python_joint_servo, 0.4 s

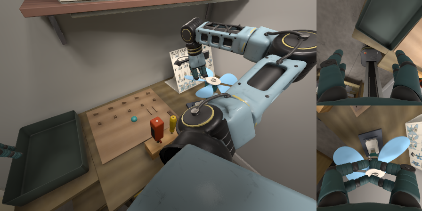R joints 59 128 -63 103 93 -99 37, 163 -641 1064, -29 -17 -94, 51 -86 0, 0, tips 19 -7 109, 19 8 109, -19 6 108, -19 -7 108. L joints 105 18 -92 77 -76 96 -31, 509 46 1077, 0 0 -100, 0 -100 0, 112, tips 19 66 131, 19 -66 131, -19 -66 131, -19 66 131. Torso joints 701. Base. Head -62 45. Camera 90 -74 1404, 33 -62 -71, -88 -47 0
right.servo_j([1.023, 2.232, -1.095, 1.795, 1.626, -1.732, 0.650])
right.gripper.move(0.000)
right.move_thumb(0.019, -0.007, 0.109)
right.move_index(0.019, 0.008, 0.109)
right.move_middle(-0.019, 0.006, 0.108)
right.move_ring(-0.019, -0.007, 0.108)
left.servo_j([1.841, 0.310, -1.609, 1.337, -1.330, 1.673, -0.536])
left.gripper.move(0.112)
left.move_thumb(0.019, 0.066, 0.131)
left.move_index(0.019, -0.066, 0.131)
left.move_middle(-0.019, -0.066, 0.131)
left.move_ring(-0.019, 0.066, 0.131)
torso.move(0.701)
base.move(0.000, 0.000, 0.000)
head.move(-1.081, 0.784)

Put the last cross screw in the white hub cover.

right.servo_j([1.023, 2.274, -1.211, 1.503, 1.623, -1.703, 0.558])
right.gripper.move(0.001)
right.move_thumb(0.019, -0.005, 0.108)
right.move_index(0.019, 0.005, 0.107)
right.move_middle(-0.019, 0.005, 0.108)
right.move_ring(-0.019, -0.006, 0.107)
left.servo_j([1.840, 0.309, -1.610, 1.335, -1.331, 1.672, -0.537])
